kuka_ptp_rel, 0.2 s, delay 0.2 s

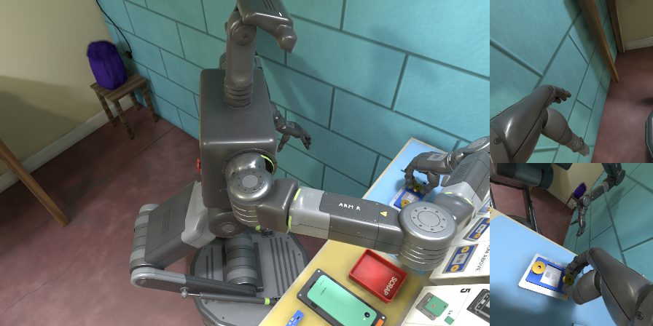R joints 101 29 -100 73 132 -79 -87, 510 -95 847, 0 -1 -100, -56 83 -1, 16, tips 15 29 124, 24 60 126, 6 61 125, -9 41 58, -21 40 53. L joints 46 84 -111 131 -27 -51 110, 238 325 611, 0 0 -100, -100 0 0, 96, tips 15 12 123, 21 -106 124, 4 -106 125, -13 -107 122, -28 -104 102. Torso joints 195. Base. Camera 51 -672 1688, -1 66 -75, 99 -8 -9

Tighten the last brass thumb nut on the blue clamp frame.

R: PTP_REL {A1 6.25, A2 2.18, A3 -8.59, A4 8.52, A5 -7.74, A6 13.81, A7 22.36}
R: GRIP(1.8)
L: PTP_REL {A1 -0.08, A2 -0.28, A3 -0.07, A4 -0.33, A5 -0.04, A6 0.02, A7 0.15}
SET_torso({t1 1.4})
